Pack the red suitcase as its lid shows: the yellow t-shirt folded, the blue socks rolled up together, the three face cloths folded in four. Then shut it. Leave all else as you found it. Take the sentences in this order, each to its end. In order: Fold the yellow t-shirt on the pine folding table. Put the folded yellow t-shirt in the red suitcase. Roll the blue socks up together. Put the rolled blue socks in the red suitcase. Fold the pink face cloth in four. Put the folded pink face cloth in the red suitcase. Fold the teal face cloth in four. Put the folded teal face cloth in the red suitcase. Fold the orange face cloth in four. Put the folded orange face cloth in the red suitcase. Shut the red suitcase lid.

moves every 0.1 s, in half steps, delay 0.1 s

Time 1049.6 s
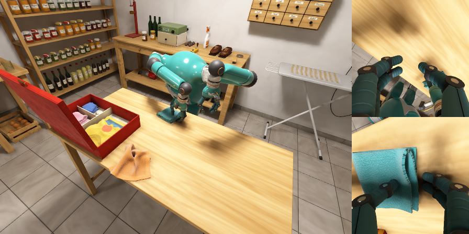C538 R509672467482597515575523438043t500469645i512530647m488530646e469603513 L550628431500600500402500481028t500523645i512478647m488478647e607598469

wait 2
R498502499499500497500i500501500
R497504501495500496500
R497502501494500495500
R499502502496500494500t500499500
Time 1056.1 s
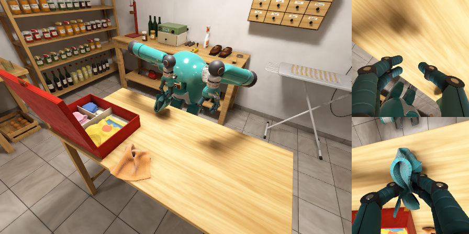C538 R490641482493600506580509441004t500482645i512503648m488504646e438583526 L550628431500600500402500481028t500523645i512478647m488478647e607598469

R476462509497494496500
R481470509499496497500
R486478507499496497500
R492488503
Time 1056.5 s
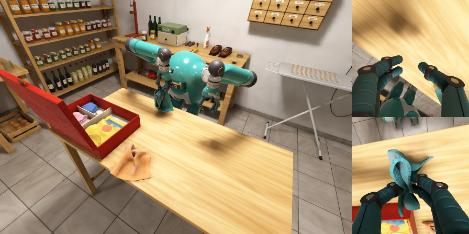C538 R485634484496600504582506444004t500483645i512503648m488504646e433580531 L550628431500600500402500481028t500523645i512478647m488478647e607598469

hold
hold
hold
hold
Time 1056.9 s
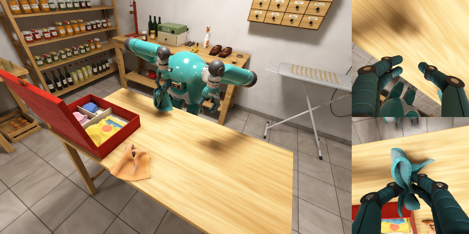C538 R485633484496600503583505444004t500483645i512503648m488504646e432580531 L550628431500600500402500481028t500523645i512478647m488478647e607598469

hold
hold
hold
hold
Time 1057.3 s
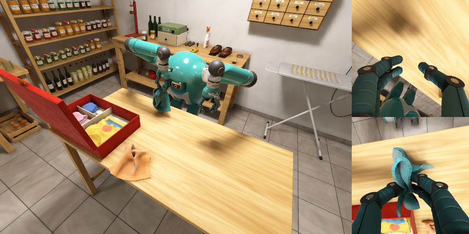C538 R485633484496600503583505444004t500483645i512503648m488504646e432580531 L550628431500600500402500481028t500523645i512478647m488478647e607598469

hold
hold
hold
hold
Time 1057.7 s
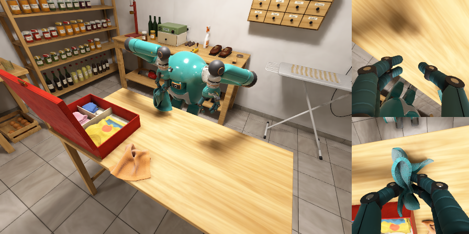C538 R485633484496600503583505444004t500483645i512503648m488504646e432580531 L550628431500600500402500481028t500523645i512478647m488478647e607598469

hold
hold
hold
hold
